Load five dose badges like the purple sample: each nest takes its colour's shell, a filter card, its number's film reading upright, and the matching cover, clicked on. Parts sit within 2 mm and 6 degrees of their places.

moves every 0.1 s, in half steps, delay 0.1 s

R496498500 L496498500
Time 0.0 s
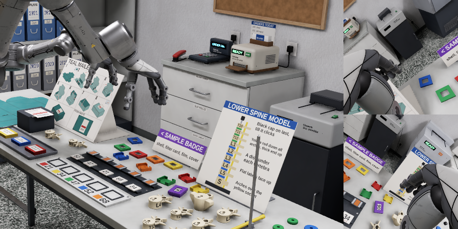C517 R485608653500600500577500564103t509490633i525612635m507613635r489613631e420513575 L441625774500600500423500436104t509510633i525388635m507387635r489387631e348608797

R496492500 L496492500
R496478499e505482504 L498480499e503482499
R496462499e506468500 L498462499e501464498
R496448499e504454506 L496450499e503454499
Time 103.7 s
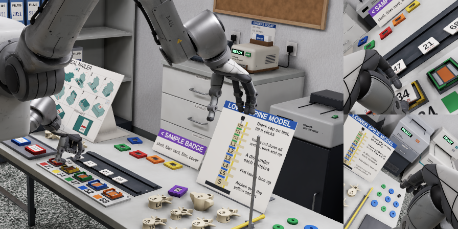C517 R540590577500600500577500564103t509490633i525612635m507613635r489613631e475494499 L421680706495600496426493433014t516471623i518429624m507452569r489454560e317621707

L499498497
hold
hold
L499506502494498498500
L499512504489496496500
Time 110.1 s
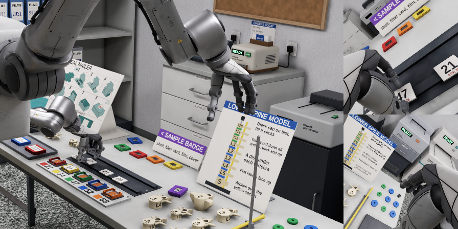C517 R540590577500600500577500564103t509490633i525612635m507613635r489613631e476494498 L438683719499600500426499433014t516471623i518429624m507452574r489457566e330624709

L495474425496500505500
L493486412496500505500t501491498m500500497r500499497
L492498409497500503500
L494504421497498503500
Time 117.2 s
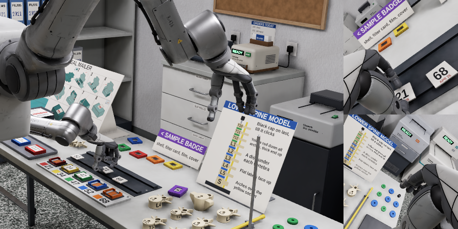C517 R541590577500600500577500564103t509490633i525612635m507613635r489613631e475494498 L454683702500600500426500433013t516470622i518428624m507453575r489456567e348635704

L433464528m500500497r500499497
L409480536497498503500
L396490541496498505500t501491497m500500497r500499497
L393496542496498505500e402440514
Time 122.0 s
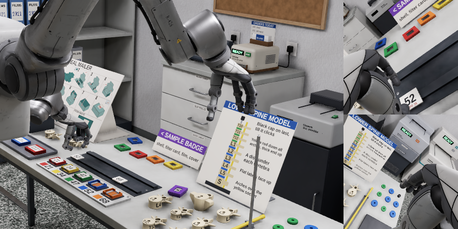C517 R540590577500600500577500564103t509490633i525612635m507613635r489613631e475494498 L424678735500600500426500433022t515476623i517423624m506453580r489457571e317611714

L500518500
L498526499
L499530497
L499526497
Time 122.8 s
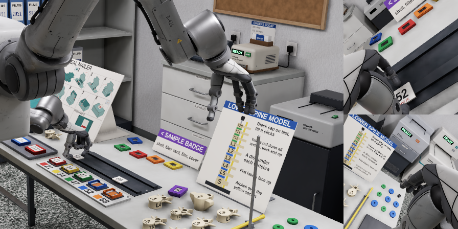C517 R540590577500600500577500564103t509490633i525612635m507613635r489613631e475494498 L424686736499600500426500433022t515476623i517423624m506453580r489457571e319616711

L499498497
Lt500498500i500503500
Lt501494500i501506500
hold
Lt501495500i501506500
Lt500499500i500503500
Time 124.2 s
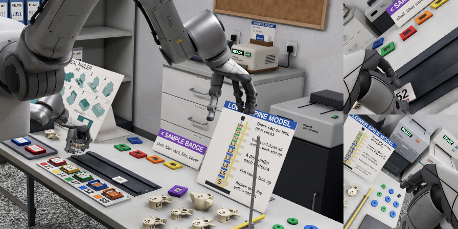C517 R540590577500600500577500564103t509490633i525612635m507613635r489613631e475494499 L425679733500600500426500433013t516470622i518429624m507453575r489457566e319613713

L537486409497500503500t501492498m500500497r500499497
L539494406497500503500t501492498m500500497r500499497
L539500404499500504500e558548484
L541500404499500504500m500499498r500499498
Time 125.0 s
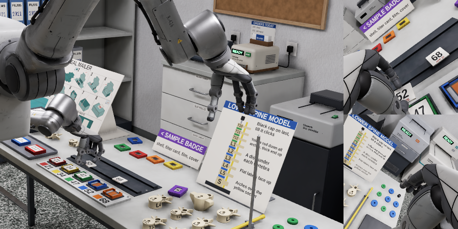C517 R541590577500600500577500564103t509490633i525612635m507613635r489613631e476494498 L441676694496600497427495432013t516470623i518429624m507452569r489455561e340633704

L532504422497500503500e560534467
L525506437e548528469
L514512458
L506516479
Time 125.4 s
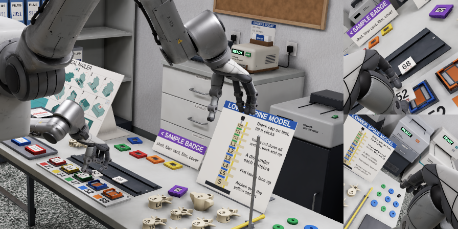C517 R541590577500600500577500564103t509490633i525612635m507613635r489613631e476494498 L448677677494600495427492432014t516470623i518429624m507451568r489454560e353641697

L501512492
hold
hold
hold
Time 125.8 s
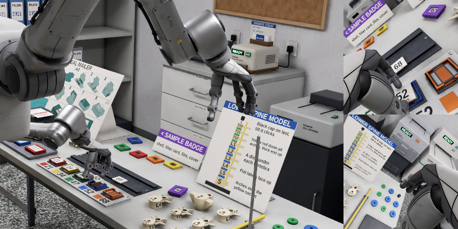C517 R541590577500600500577500564103t509490633i525612635m507613635r489613631e475494499 L449680674493600495427492432014t516470623i518429624m507451568r489454560e354642695

hold
hold
L496498500
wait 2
L497498501
hold
L497500501
L499506502502498501500
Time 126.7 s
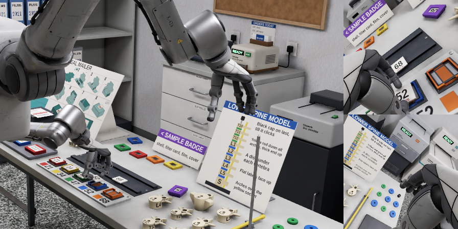C517 R541590577500600500577500564103t509490633i525612635m507613635r489613631e475494499 L449680674493600495427492432014t516470623i518429624m507451568r489454560e354642695

L499512504504494501500
L499514502
L498514499500498500500
L499508497495500496500
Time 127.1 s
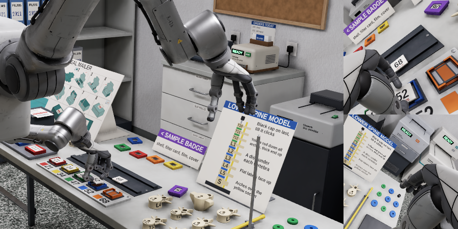C517 R541590577500600500577500564103t509490633i525612635m507613635r489613631e475494499 L449682675493600496429492430014t516470623i518429624m507451568r489454560e354643694

L500504500492500493500
L499502502490500492500
L497502503493498491500
L497502503500498489500
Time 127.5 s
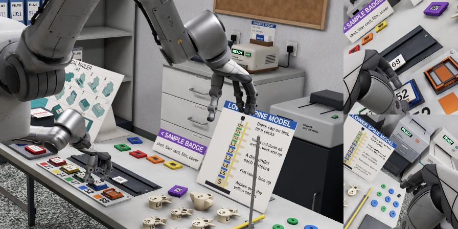C517 R541590577500600500577500564103t509490633i525612635m507613635r489613631e475494499 L450683674496600491428491431014t516470623i518429624m507451568r489454560e352643694

L497502503506500490500
L496504500509500488500
L494506498509500488500
hold
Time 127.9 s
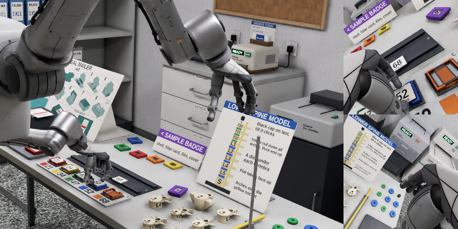C517 R541590577500600500577500564103t509490633i525612635m507613635r489613631e475494499 L450684675504600494428499430014t516470623i518429624m507451568r489454560e347644692

hold
L498498499501500498500
hold
hold
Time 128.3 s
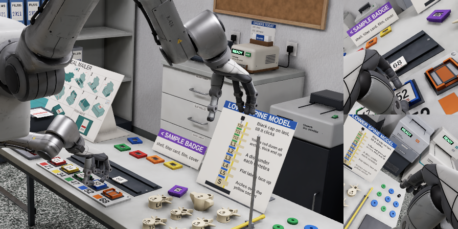C517 R541590577500600500577500564103t509490633i525612635m507613635r489613631e475494499 L450685675507600496428503430014t516470623i518429624m507451568r489454560e346644691

Lt500493498i501507497
Lt500498499i500502499
L497496501t500501500i500499500
hold
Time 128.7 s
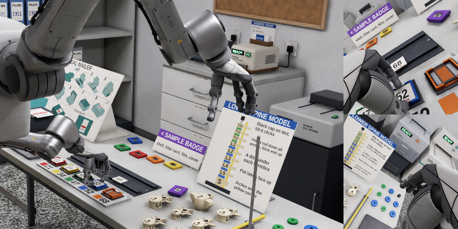C517 R541590577500600500577500564103t509490633i525612635m507613635r489613631e475494499 L450685675508600496428503430014t516470623i518429624m507451568r489454560e346644691

L498494499t500502500i500498500
L498492499t500503500i500497500m500501504r500501504e505494508
L498484499t499505500i499495500m500502507r500503507
L501474503501500503500m500502508r500502508
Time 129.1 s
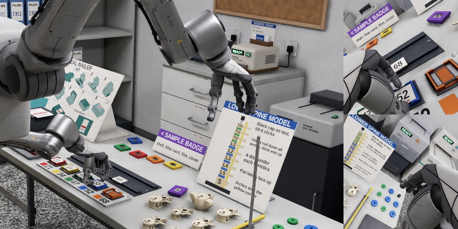C517 R541590577500600500577500564103t509490633i525612635m507613635r489613631e476494499 L450684674508600496428503430017t516472622i518427624m507452569r489454561e346644692

L516462513m500500506r500501506
L535458526502500505500m500500505r500500504
L551470539503498508500r500500503
L559486547m500500502e568482524
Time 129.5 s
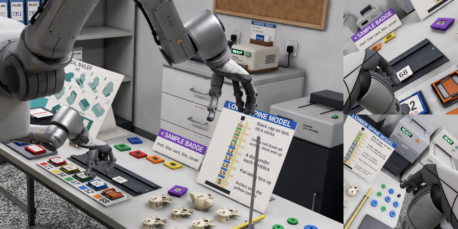C517 R540590577500600500577500564103t509490633i525612635m507613635r489613631e476494498 L454677677505600497428502430022t515476623i517423624m507453578r489456569e352642695

L556498543502498505500
L542504536502498505500
L526510521
L512514509502500501500
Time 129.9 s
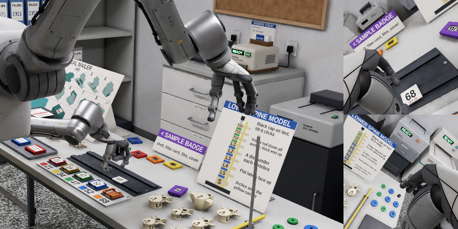C517 R541590577500600500577500564103t509490633i525612635m507613635r489613631e475494499 L465676686500600499429499429022t515476622i517423624m507453580r489456571e364639698

L501510503
hold
hold
L497508501
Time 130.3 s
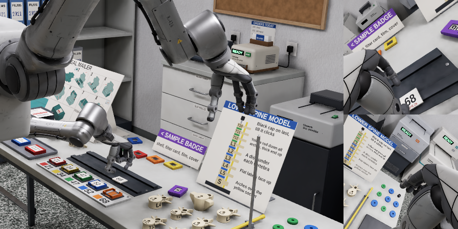C517 R541590577500600500577500564103t509490633i525612635m507613635r489613631e475494498 L467678687500600500429500429022t515476622i517423624m507453580r489456571e366640698

L497518501
L498526499
L498530499
L497526501
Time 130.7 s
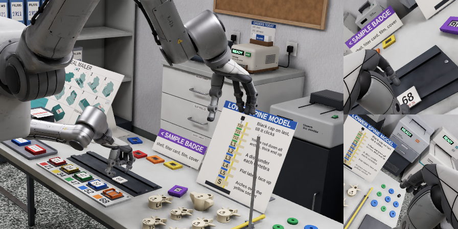C517 R541590577500600500577500564103t509490633i525612635m507613635r489613631e475494499 L467681688500600500429500429022t515476622i517423624m507453580r489456571e365640697

L498518499e498500499
L498508499
hold
hold
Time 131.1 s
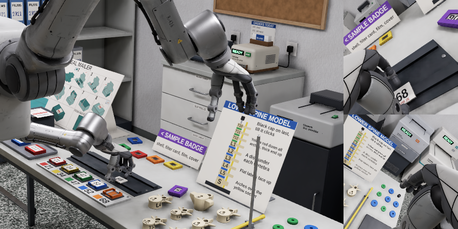C517 R541590577500600500577500564103t509490633i525612635m507613635r489613631e475494498 L467686687500600500430500429022t515476622i517423624m507453580r489456571e365641696

Lt500498500i500503500
Lt501495500i501506500
Lt501495500
Lt501495500i501506500
Lt501495500i501506500
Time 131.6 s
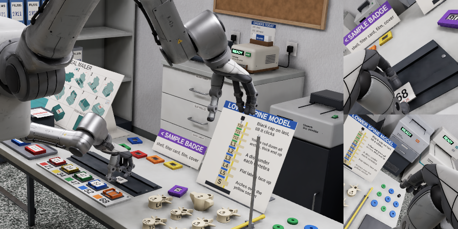C517 R541590577500600500577500564103t509490633i525612635m507613635r489613631e475494498 L467686687500600500429500429016t516472623i518427624m507453580r489456571e365641696

Lt500499499i500502499
Lt500496498i500504497m500500499r500500499
Lt500494498i500505497m500500497r500500497
Li501505498m500500496
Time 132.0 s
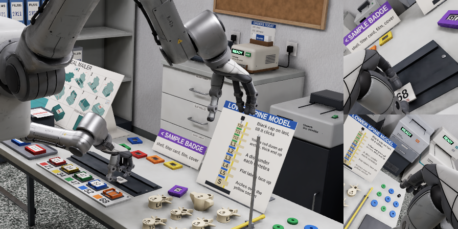C517 R541590577500600500577500564103t509490633i525612635m507613635r489613631e475494498 L467686687500600500429500429014t516471622i518429624m507453580r489456571e365641696

L497490501t501493498i501506498r500500497
L496478499t501492498i501507498m500500497r500500497
L495464490499500502500t501491498i501508497m500500497r500500497
L494458476499502504500
